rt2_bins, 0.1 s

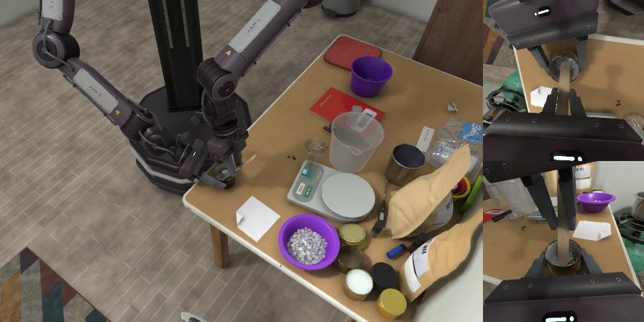R 506 90 27, 42 82 -37, 89 -46 0, 62. L 523 116 82, 23 14 -96, -72 69 -7, 23. Camera 1148 33 918, -61 10 -79, 16 99 0

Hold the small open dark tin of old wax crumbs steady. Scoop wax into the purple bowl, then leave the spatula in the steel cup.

0 128 128 128 128 128 128 125 129 129 125 115 137 128 255
